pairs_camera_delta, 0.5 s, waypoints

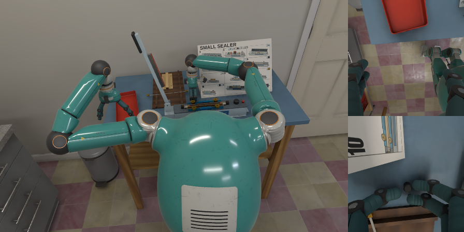R 110 -105 1346, 7 80 60, 4 60 -80, 12, tips 0 -16 130, 12 18 132, -12 8 129. L -261 -2 1021, 8 75 66, 99 0 -11, 126, tips 0 75 145, 12 -74 147, -12 -74 147. Base. Camera 826, -8 -75 -66

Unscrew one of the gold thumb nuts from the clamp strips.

R: position x=-1 y=-6 z=-5 grip=+6 thumb thumb_x=+0 thumb_y=-2 thumb_z=+0 index index_x=+0 index_y=-1 index_z=-2 middle middle_x=+0 middle_y=+8 middle_z=+1 | base forward=+0 left=+0 turn_left=+0.0
